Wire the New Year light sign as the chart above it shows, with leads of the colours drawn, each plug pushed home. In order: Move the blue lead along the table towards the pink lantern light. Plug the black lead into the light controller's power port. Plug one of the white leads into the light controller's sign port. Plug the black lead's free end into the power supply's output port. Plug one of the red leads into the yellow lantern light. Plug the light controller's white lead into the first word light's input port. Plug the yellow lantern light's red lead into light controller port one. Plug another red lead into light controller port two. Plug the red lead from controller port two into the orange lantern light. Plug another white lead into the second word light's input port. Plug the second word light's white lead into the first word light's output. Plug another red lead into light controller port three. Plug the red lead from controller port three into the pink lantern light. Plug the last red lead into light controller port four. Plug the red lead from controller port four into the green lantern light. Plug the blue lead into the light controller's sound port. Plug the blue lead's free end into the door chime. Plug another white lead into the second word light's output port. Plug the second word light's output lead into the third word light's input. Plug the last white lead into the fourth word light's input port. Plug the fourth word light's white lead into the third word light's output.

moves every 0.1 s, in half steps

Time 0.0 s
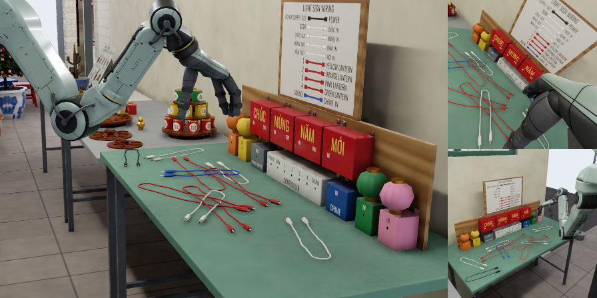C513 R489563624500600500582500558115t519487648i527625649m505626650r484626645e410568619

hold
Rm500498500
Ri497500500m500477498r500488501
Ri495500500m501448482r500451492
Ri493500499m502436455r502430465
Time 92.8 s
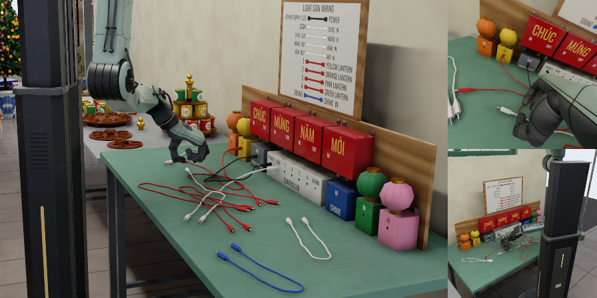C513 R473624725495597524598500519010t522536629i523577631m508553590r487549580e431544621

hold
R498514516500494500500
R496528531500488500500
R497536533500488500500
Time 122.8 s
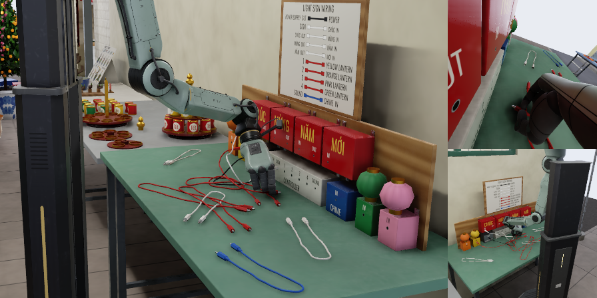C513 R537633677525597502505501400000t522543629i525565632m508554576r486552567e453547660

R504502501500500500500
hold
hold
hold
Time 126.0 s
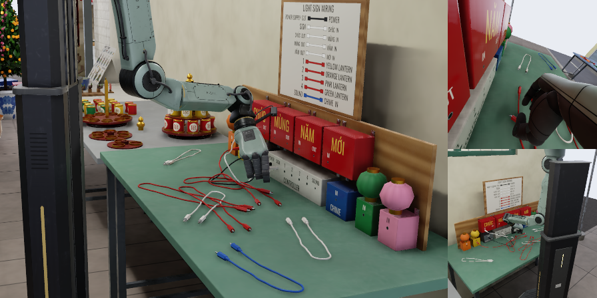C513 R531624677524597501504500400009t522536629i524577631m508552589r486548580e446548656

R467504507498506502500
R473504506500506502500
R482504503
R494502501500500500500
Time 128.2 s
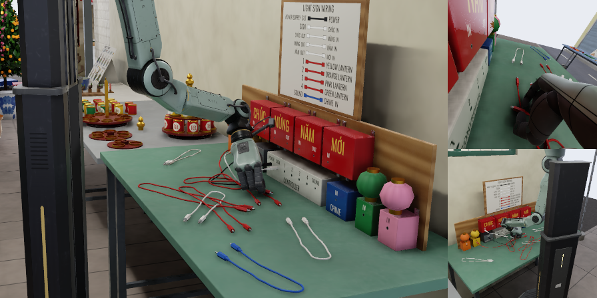C513 R530632679532595496490500401003t522539629i525571631m508552589r486548580e450547661

Rt500502500i500495500
Rt500503500i500495500
Rt500504500i501495500
Rt500504500i501496500
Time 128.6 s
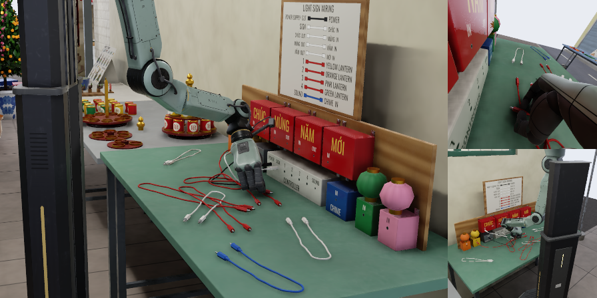C513 R530632679532595496490500401000t522542630i525566632m508552589r486548580e450547661

Rt501503498i501496498
Rt501511493i502489492m500500497r500500497
Rt503519488i504482486m500500496
Rt503522487i504480485r500500496
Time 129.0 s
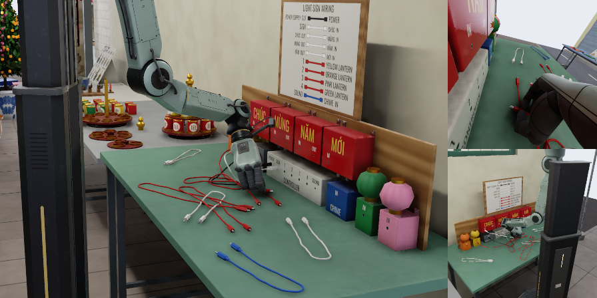C513 R530632679532595496490500401000t522542629i525565631m508552586r486548577e450547661

Rt503523487i504480486m500500496r500500497
Rt503522488m500500496r500500497
Rm500500496r500501497
R500490500m500500496r500501497
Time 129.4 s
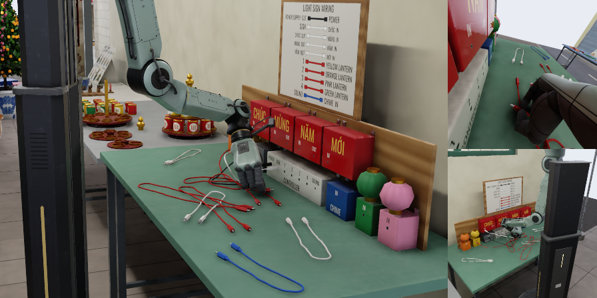C513 R530632679532595496490500401000t523543629i525565631m508552581r486549573e450547661

R500478500m500500496r500501497
R500474500
R500478500i505479485m500501497r500501497
R500488500
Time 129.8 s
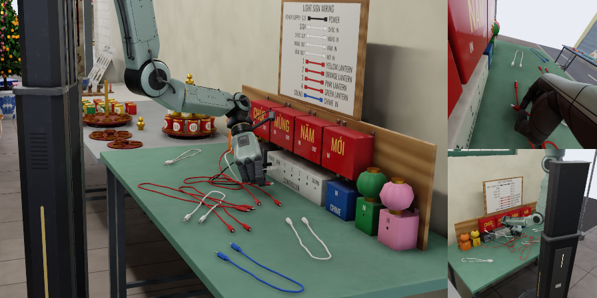C513 R530627679532595497490500401000t523543629i525565631m508553577r486550569e449547659

hold
R500500500i505479485m500501499r500501498
hold
hold
R505480507506494499500
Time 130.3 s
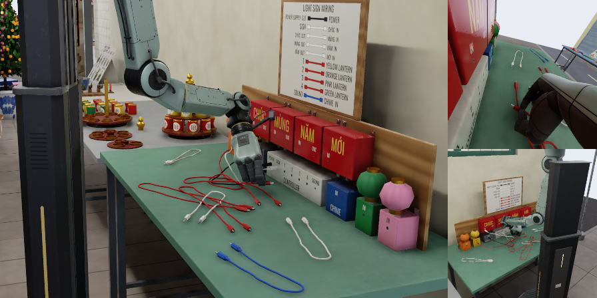C513 R530627679532595497491500400000t523543629i525565631m508554576r486551567e449547659

R509462517512486502500
R511458523517480504500
R512460525521476505500
R514468524523472507500
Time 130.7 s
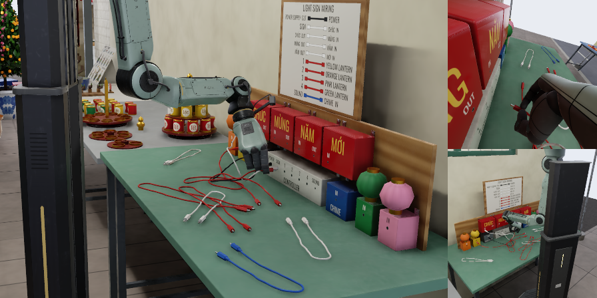C513 R532618685527595515506514401000t523543629i525565632m508554576r486551567e444548655

R513480522523470507500
R511492523524472509500
R511502523522472511500
R514518524522472511500
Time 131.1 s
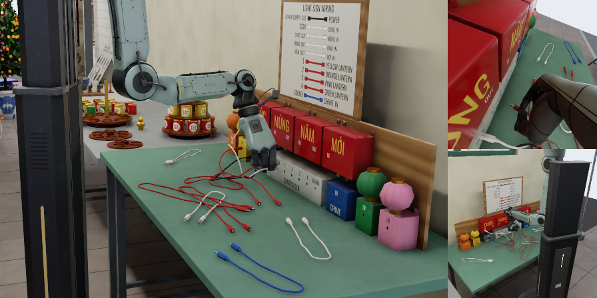C513 R534617691514592536526532409000t523543629i525565632m508554576r486551567e442548652

R514530526520474509500
R512534527513482506500
R509534523507492503500
R506522513
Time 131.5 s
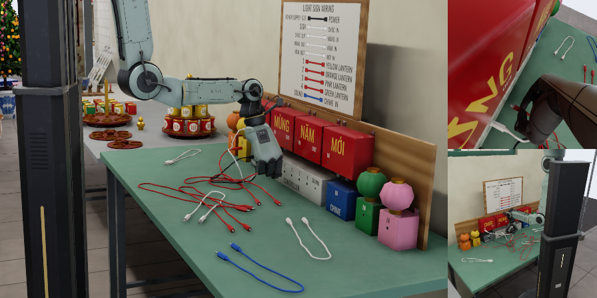C513 R537624697506589545534541415000t523543629i525565632m508554576r486551567e445548654

hold
R498500500500500500500
hold
hold
hold
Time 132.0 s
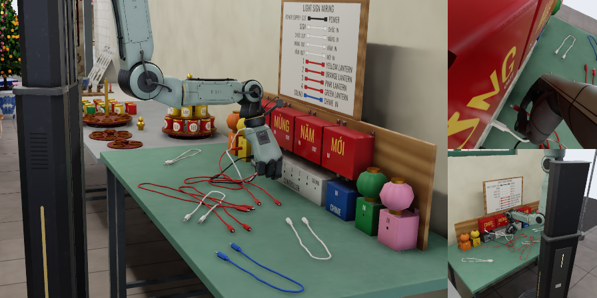C513 R536624697506589545534541415000t523543629i525565632m508554576r486551567e445548654

R512502502
R523502507
R521500507
R513500504
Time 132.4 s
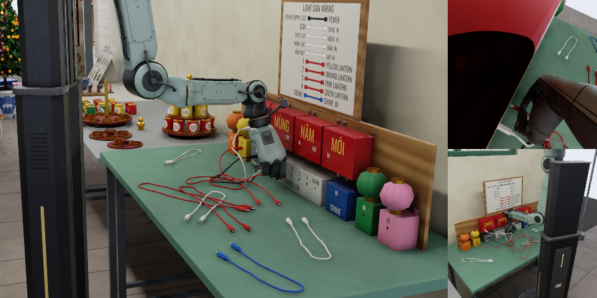C513 R540625698506589545534541415000t523543629i525565632m508554576r486551567e448548656

R507500503
R507498503
hold
hold
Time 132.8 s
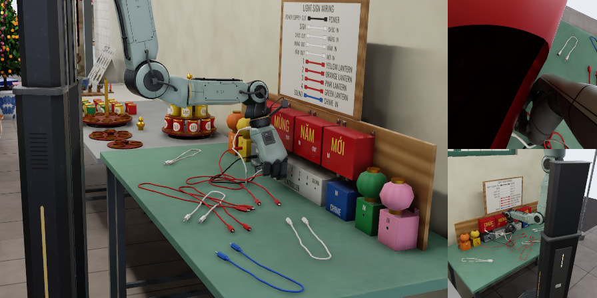C513 R540625698505589545534541415000t522543629i525565632m508554576r486551567e449547656

R500498500
R494498499
R494498499
R498494498
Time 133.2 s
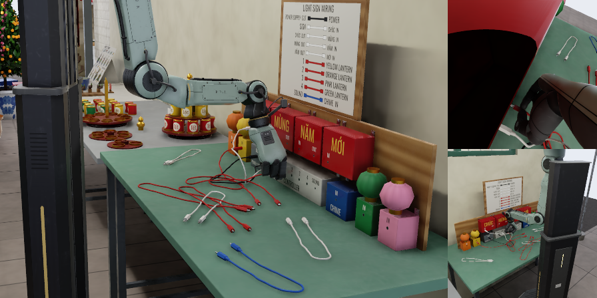C513 R540624698506589545534541415000t522543629i525565632m508554576r486551567e448548655

R502496502
R507500503
R508500503
R508498503
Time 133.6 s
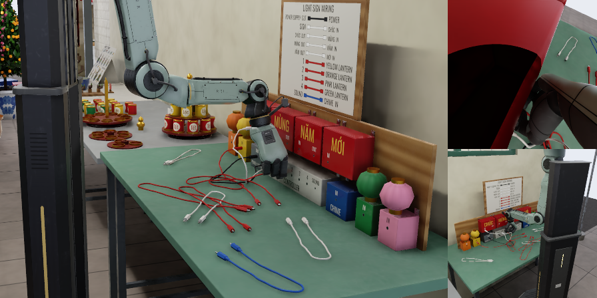C513 R541624699506589545534541415000t522543629i525565632m508554576r486551567e449547656

hold
hold
R507500503
Rt503520489i505479484
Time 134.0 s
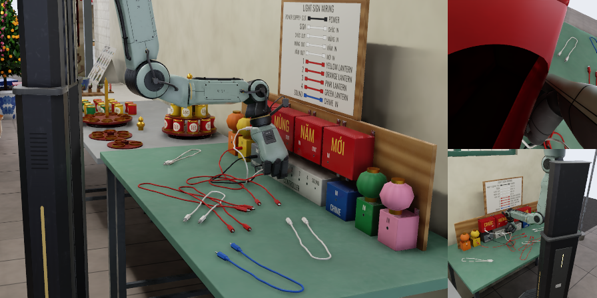C513 R541624699506589545534541415000t522543629i525565632m508554576r486551567e449547656

R509500505
R511500504
R515498506
R515498506
